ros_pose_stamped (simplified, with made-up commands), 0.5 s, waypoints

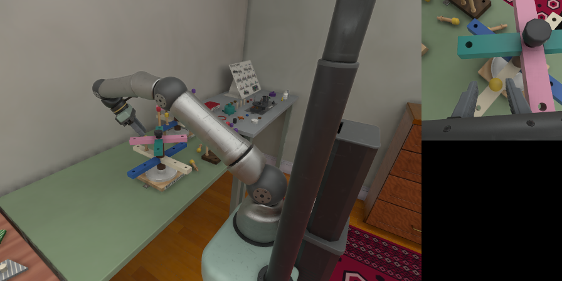R 621 -53 197, -40 -39 -83, -71 71 1, 40. Base. Camera -98 526 618, 48 -75 -46, -83 -55 4
pose: {position: {x: 0.6208, y: -0.0529, z: 0.1966}, orientation: {x: 0.368, y: -0.882, z: 0.108, w: 0.273}}
gripper: {position: 0.0401}
base: {forward: 0.0000, left: 0.0000, turn_left: 0.000}

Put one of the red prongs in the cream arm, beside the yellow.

pose: {position: {x: 0.5683, y: -0.1449, z: 0.2310}, orientation: {x: 0.458, y: -0.868, z: 0.070, w: 0.180}}
base: {forward: 0.0000, left: 0.0001, turn_left: 0.000}
